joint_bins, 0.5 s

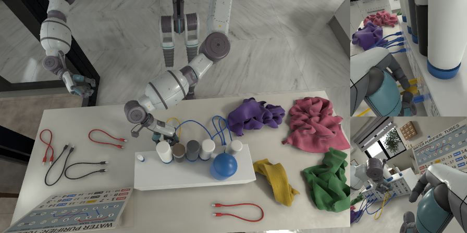R joints -25 64 17 97 -28 47 146, 475 -482 183, 9 90 -42, 98 -2 17, 12, tips 24 36 133, 26 81 136, 9 55 93. L joints 73 -6 -81 54 27 -107 157, 783 -120 89, 38 0 -92, 4 -100 1, 0, tips 25 -43 133, 27 -70 136, 8 -57 78. Torso joints 553. Base. Camera 1049 -53 970, -43 -2 -90, 6 100 -5

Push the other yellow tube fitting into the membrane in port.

129 128 127 127 128 128 128 25 128 128 128 128 128 128 128 128 128 124 127 121 130 106 133 155 0 128 125 126 129 130 126 129 128 129 128 128 128 128
